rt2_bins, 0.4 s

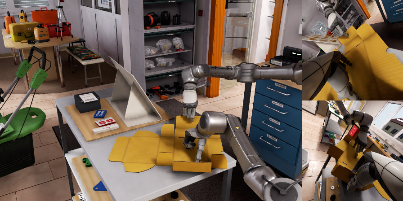R 643 -210 52, 0 10 -100, 5 99 10, 0, tips 18 40 121, 20 54 121, 7 49 68, -12 47 60. L 637 18 14, 18 5 -98, -36 93 -2, 72, tips 9 11 132, 16 -109 135, 7 -47 80, -11 -43 71. Base. Camera 664 1046 692, 13 -91 -39, -99 -13 -2

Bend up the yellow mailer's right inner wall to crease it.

0 128 144 154 101 128 127 255 128 128 128 128 128 128 128 128 128 128 128 128 128 128 128 128 128 128 115 128 128 128 128 128 128 128 128 128 128 128 128 128 128 128
